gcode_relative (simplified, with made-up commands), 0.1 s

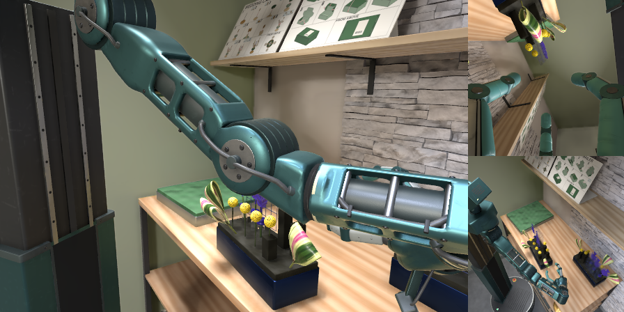R 485 69 303, -69 72 -8, -49 -39 78, 89, tips 0 -53 153, 46 26 152, -45 26 152. Base. Camera 483 -451 489, -37 90 -21, 92 38 1

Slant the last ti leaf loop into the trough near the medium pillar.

M2
